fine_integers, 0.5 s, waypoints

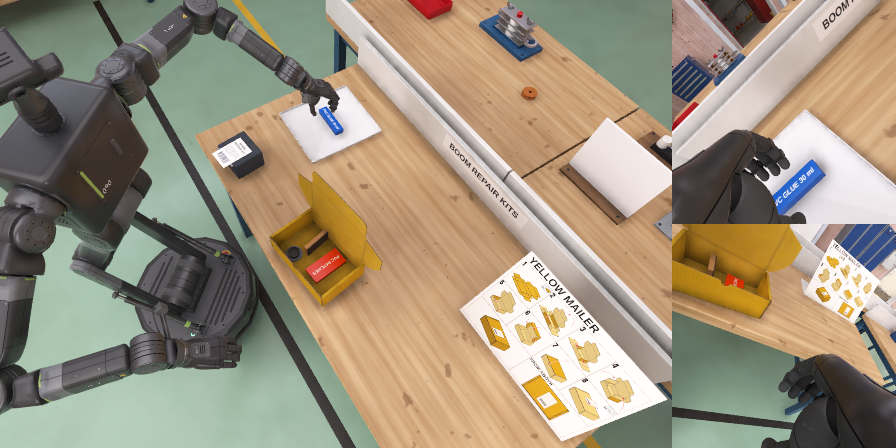R 414 -311 938, 0 3 -100, 90 43 2, 54, tips 15 13 124, 21 81 125, 4 82 126, -13 82 122, -27 84 109. L 457 554 927, 0 0 -100, -81 -58 0, 51, tips 15 -14 124, 21 -79 126, 4 -80 125, -13 -80 122, -27 -82 109. Base. Camera 743 -450 2060, -10 45 -89, 97 25 1
41378,-31117,93782,-16678,-26425,-479,5380,1478,1256,12398,2107,8106,12530,390,8166,12559,-1255,8205,12180,-2744,8364,10929,45687,55417,92695,27892,-14343,-7,5052,1473,-1402,12415,2110,-7936,12552,430,-7971,12550,-1270,-8014,12163,-2705,-8206,10892,0,0,0

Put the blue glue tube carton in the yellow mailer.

41434,-31096,93782,-16677,-26428,-487,5417,1463,1258,12393,2110,8103,12532,401,8177,12539,-1257,8190,12179,-2707,8453,10931,47790,60987,89822,28771,-12712,-56,5078,1459,-1395,12413,2117,-7979,12549,429,-7957,12548,-1269,-8049,12165,-2694,-8205,10893,-2,3,-1
